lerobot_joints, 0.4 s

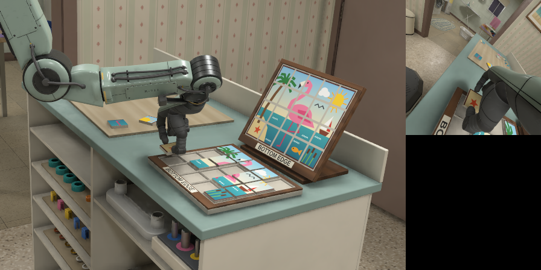R joints 0 15 84 38 -108 -99, 507 117 45, 0 2 -100, -32 95 2, 27, tips 22 25 130, 22 87 131, 8 54 76, -14 51 68. Torso joints 787. Base. Camera 376 -1286 611, 14 93 -35, 99 -12 7
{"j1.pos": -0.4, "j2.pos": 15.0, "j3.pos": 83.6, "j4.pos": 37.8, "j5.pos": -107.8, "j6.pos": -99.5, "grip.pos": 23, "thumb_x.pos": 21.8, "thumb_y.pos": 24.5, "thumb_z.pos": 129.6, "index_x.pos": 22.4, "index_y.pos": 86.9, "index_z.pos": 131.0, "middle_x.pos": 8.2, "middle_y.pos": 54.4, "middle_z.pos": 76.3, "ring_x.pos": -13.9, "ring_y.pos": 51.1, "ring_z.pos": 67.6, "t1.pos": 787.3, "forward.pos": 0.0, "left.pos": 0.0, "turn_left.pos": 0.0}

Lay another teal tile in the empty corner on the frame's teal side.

{"j1.pos": 0.3, "j2.pos": 16.8, "j3.pos": 80.2, "j4.pos": 36.0, "j5.pos": -109.6, "j6.pos": -104.2, "grip.pos": 10, "thumb_x.pos": 22.1, "thumb_y.pos": 35.5, "thumb_z.pos": 126.5, "index_x.pos": 24.1, "index_y.pos": 75.0, "index_z.pos": 127.0, "middle_x.pos": 8.2, "middle_y.pos": 54.4, "middle_z.pos": 76.2, "ring_x.pos": -13.9, "ring_y.pos": 51.1, "ring_z.pos": 67.5, "t1.pos": 787.3, "forward.pos": 0.1, "left.pos": 0.0, "turn_left.pos": 0.0}
